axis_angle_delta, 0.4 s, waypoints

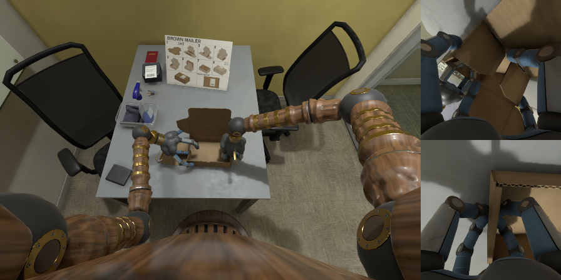R 529 -102 30, 0 2 -100, 69 73 1, 10, tips 0 -15 172, 15 3 170, 2 14 170, -12 -4 171. L 535 112 56, 2 -77 -64, -2 64 -77, 76, tips 0 52 178, 81 2 180, 0 -43 179, -100 0 171. Base. Head 1 62. Camera 100 1 1005, 46 1 -89, 2 -100 0

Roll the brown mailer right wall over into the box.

right position: 0.1 -0.2 0.1; rotation: 1.00 0.08 -0.02 2.3; gripper: 0.0; thumb: 0.0 1.5 -1.0; index: -1.1 -1.2 -0.7; middle: -0.7 -1.7 -1.0; ring: 2.0 1.1 -1.4
left position: 0.0 0.1 -0.3; rotation: 0.16 -0.99 -0.04 0.5; gripper: 8.2; thumb: 0.0 0.7 0.3; index: 1.0 -0.5 -0.2; middle: 0.0 0.0 0.0; ring: 1.1 0.0 0.4
base: 0.0 0.0 0.0
head: 0.1 0.0
